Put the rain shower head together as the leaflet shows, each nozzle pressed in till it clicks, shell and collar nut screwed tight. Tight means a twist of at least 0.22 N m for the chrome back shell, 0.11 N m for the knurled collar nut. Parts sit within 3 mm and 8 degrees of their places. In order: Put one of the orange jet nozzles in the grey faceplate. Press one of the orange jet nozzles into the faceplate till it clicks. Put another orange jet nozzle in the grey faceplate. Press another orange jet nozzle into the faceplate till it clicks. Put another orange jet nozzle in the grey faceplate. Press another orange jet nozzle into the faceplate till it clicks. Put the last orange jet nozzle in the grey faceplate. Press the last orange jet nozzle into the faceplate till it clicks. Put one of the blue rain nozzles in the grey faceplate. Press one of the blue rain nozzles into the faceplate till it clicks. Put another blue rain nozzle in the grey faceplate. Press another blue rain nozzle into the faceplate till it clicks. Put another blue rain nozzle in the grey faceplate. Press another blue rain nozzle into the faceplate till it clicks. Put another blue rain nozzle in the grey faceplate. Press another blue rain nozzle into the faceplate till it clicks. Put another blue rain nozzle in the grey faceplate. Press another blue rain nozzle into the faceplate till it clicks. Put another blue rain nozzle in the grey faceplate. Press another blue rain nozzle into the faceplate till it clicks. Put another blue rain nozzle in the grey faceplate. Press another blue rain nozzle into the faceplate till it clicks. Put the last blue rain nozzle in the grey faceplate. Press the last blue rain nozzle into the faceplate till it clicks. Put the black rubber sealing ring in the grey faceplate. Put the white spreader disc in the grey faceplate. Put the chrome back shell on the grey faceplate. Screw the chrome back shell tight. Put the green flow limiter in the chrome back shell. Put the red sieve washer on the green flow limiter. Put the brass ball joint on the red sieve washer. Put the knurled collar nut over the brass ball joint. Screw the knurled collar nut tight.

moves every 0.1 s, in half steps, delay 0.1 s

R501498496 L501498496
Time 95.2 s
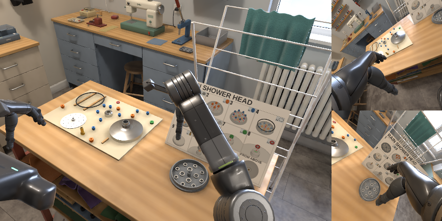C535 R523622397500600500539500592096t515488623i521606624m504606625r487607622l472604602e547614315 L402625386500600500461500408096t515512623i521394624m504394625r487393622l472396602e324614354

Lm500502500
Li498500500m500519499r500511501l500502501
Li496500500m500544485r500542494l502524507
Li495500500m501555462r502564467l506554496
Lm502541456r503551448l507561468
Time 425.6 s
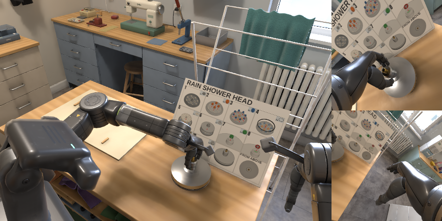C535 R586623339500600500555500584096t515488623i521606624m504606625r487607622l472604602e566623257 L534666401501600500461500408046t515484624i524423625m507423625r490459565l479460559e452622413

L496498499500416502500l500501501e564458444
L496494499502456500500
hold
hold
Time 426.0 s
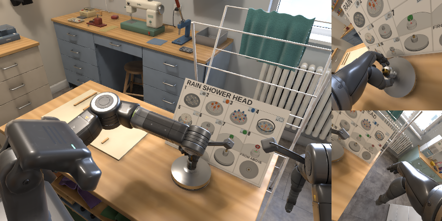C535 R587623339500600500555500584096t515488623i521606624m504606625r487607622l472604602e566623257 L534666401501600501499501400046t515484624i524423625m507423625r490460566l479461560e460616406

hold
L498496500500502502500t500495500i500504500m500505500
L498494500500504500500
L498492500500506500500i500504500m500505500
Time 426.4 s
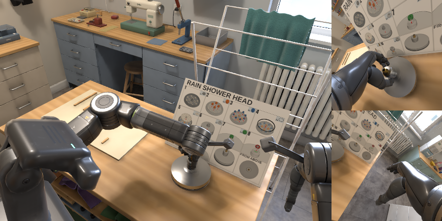C535 R587623339500600500555500584096t515488623i521606624m504606625r487607622l472604602e566623257 L534666401500600500497500400038t515480624i524427625m507427625r490460566l479461560e460616406

L498494501500508500500t500496500i500504500m500505500
L496498501500520500500i500504500m500505500
L496502499500536500500t500500501i500504500m499500500
L498502500500562500500t500499500i500499500m500501500
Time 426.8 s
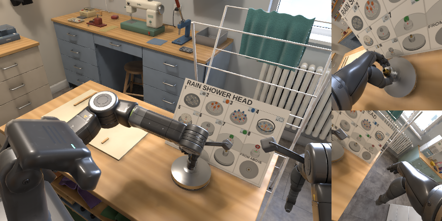C535 R586623339500600500555500584096t515488623i521606624m504606625r487607622l472604602e566623257 L534666401500600500477500403035t515479625i524429625m506429626r490460566l479461560e457616408

L498502500498584500500t500493499i500502500m500503499r500500499l500499499e435506544
L496500501499594498500t501487497i499505499m500507498r500500497l501500497
L496498501500598498500t501484496i499507498m500508497
L496498501500598500500r500500497l501499497
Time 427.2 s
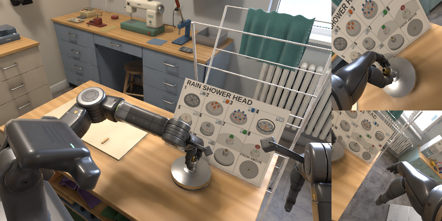C535 R586623339500600500555500584096t515488623i521606624m504606625r487607622l472604602e566623257 L534666401500600500427500431032t516477624i524430625m506430625r490460564l479461558e443619417

L498498501500598500500t500485496i499508498m500509497r500500497l501499497e443528529
L498496501500596498500
L498496501499596498500t499485497i499508499r500500497l500500498
L498496501499592498500r500499497l500500498
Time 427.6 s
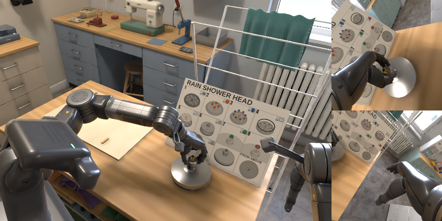C535 R586623339500600500555500584096t515488623i521606624m504606625r487607622l472604602e566623257 L534667401500600501400500494032t516477624i524430625m506430625r490460561l479460555e434625422

L498496501499590498500
L498496500500594500500r500499497l500499498
L498496500500596500500
L498496500500598500500e567516472
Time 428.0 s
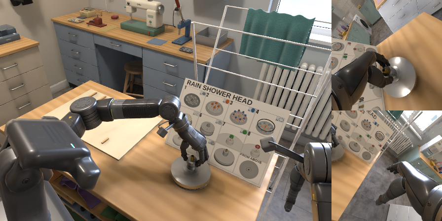C535 R586623339500600500555500584096t515488623i521606624m504606625r487607622l472604602e566623257 L534666401500600500423500564032t515477624i524431625m506430625r490459557l479459552e440633421

L498496500500598500500t500484496r500499499l500499499
L499496498500584498500
L499496498500566498500
L496496499500540500500m500509498r499499499
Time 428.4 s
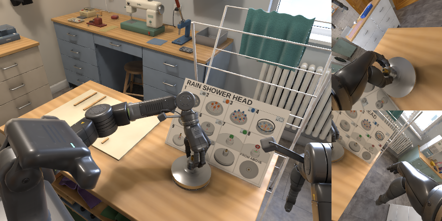C535 R587623339500600500555500584096t515488623i521606624m504606625r487607622l472604602e566622257 L534666401501600500468501595032t515477624i524430625m506430625r490458556l478458551e454633413

L496496499
hold
hold
hold
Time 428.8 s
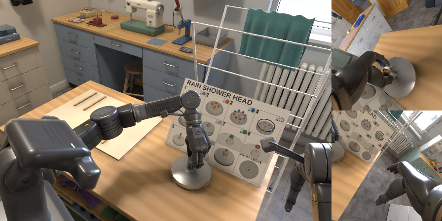C535 R586623339500600500555500584096t515488623i521606624m504606625r487607622l472604602e566622257 L534666401501600499471501596032t515477624i524430625m506430626r490458556l478458551e456633411

Lt500486496i499506498m500508497r500499500
L498496500500498500500t500494499i500503500m500504499
L498496500500496500500t500501500i500499500m500499500r500501500
L496496499500492500500r500501500
L496498499500480498500t500501500i500498500m500498500
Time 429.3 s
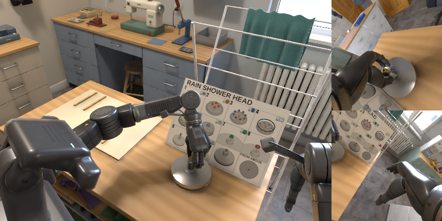C535 R586623339500600500555500584096t515488623i521606624m504606625r487607622l472604602e566622257 L534666401501600499468501595035t515479625i524429625m506429626r490458556l478458551e456633412

L496498501500464500500t500501500i500498500m500498500e463500524
L496498501500436500500t500503500i500496500m500496500
L498498501500410500500t500505500i500494500m500494500r500500503l501502502
L496498501500400498500t500504500r500501504l501503503e425486535
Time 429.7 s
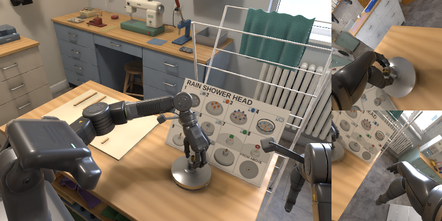C535 R586623339500600500555500584096t515488623i521606624m504606625r487607622l472604602e566623257 L534666401500600500432500573042t515482625i524425626m506425626r490458557l478459552e444633419

L496496499499402498500r500501507l500502505
L499496498499406498500m500500499
L499498498498408500500r500501504l501500503e476460504
L499498498498408500500r500500502l501500502
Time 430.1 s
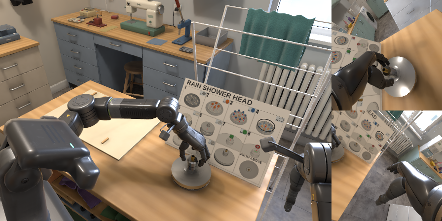C535 R586623339500600500555500584096t515488623i521606624m504606625r487607622l472604602e566623257 L534666401500600500400500505046t515484625i524422626m506423625r490460564l479461557e434626422

L498498500500408500500r500500502e517480492
L499498498500406500500r500500502l500500502
L498498500498400500500
L498496500500398500500
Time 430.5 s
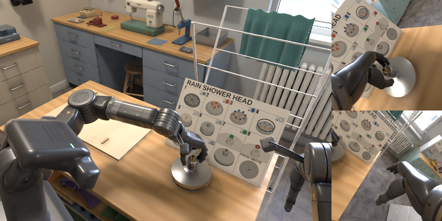C535 R586623339500600500555500584096t515488623i521606624m504606625r487607622l472604602e566623257 L534666401500600500415500448047t515484625i524422626m506423625r490460566l479461559e439622419

L498498500500394500500e577472457
L498498500500394500500e579468450
L498498500500394502500
L496498499500406502500
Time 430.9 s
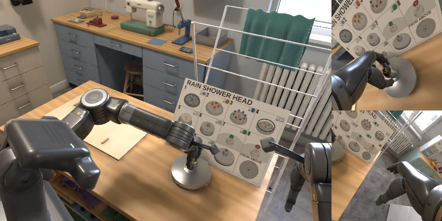C535 R586623339500600500555500584096t515488623i521606624m504606625r487607622l472604602e566623257 L534666401501600500473500404047t515484625i524422626m506423625r490460566l479461559e454617410

L497498497500444502500
L496498499500480502500
hold
hold
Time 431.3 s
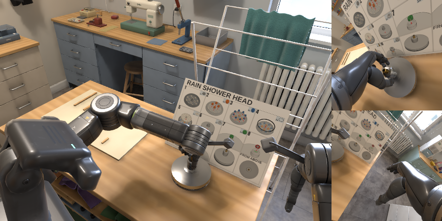C535 R586623339500600500555500584096t515488623i521606624m504606625r487607622l472604602e566622257 L534666401501600500498500400047t515484625i524422626m506423625r490460566l479461559e460617406

Lt500496500i500504500m500503500
L498498500500504500500t500495500i500505500m500505500
L498498500500506500500t500495500i500505500e498492500
L498498500500508500500t500495500i500506500m500504500
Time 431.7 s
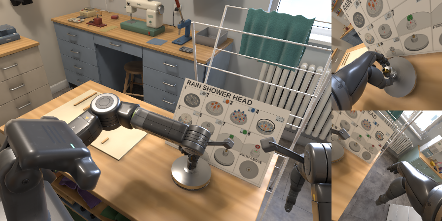C535 R587623339500600500555500584096t515488623i521606624m504606625r487607622l472604602e566623257 L534666401500600500496500400038t515480625i524427626m506427625r490460566l479461559e460617406

L496500499500520500500t500495500i500506500m500504500
L496502499500536500500t500495500i500506500m500504500
L498500501500562500500t500497499i499503499m500501500
L498500500500584500500t501491498i499505499m500503499r500500498l500499499
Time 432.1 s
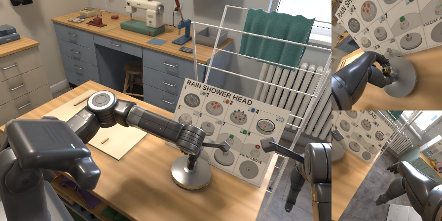C535 R586623339500600500555500584096t515488623i521606624m504606625r487607622l472604602e566623257 L534667401500600500471500404034t515478625i524430626m506430625r490460566l479461559e454617410

L496500499500596498500t501485496i498508498m500505498r500500497l501500497e429514546
L496500499500598498500t501484496m500506498l501499497
L496498501500598500500t501483496i499510498m500507498r500500497e431522536
L498498501500596500500r500500497l501500498
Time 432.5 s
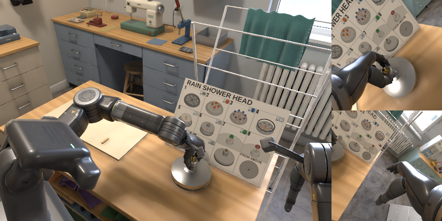C535 R586623339500600500555500584096t515488623i521606624m504606625r487607622l472604602e566623257 L534667401500600501416500446032t515476624i524430626m506430625r490460563l479460556e440620419

L498498500498596500500t500485497l500500498
L498498500498596500500r500500497l500500498
L498498501499592498500
L498498501500590498500t501484496r500499497l500499498
